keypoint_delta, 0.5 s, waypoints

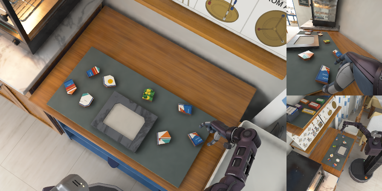R 287 1338 360, -50 84 -19, -36 0 93, 45, tips 13 0 104, 13 79 105, 6 37 62, -8 33 56, -18 33 50. Base. Camera 1402, 2 93 37, 100 -3 0

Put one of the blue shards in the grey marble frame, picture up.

R435514483564531532569531515t500507500i500494501r500500500l501500500 B500500500
